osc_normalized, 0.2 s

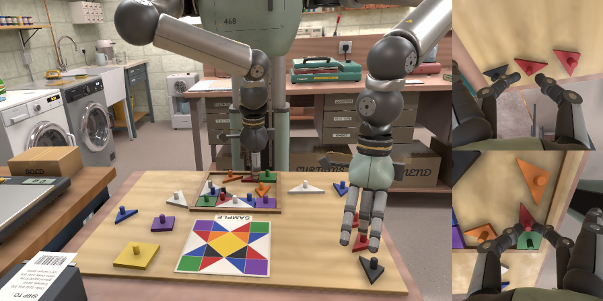R 286 20 838, -11 -3 -99, -96 -25 11, 13, tips 0 -16 145, 23 94 137, 0 15 148, -23 94 136. L 560 268 860, 10 -3 -99, -95 30 -11, 23, tips 0 21 145, 23 -102 129, 0 -19 146, -23 -102 129. Base. Camera 1147 122 1243, -91 -19 -36, -18 98 -6

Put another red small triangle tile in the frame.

[-0.001, 0.004, 0.038, 0.012, 0.003, 0.001, 0.60, 0.000, -0.021, -0.001, 0.000, 0.025, -0.023, 0.000, 0.008, -0.006, 0.000, 0.019, -0.023, 0.000, 0.000, 0.000, 0.000, 0.000, 0.000, 0.64, 0.000, 0.000, 0.000, 0.000, 0.000, 0.000, 0.000, 0.000, 0.000, 0.000, 0.000, 0.000, 0.000, 0.000, 0.000]
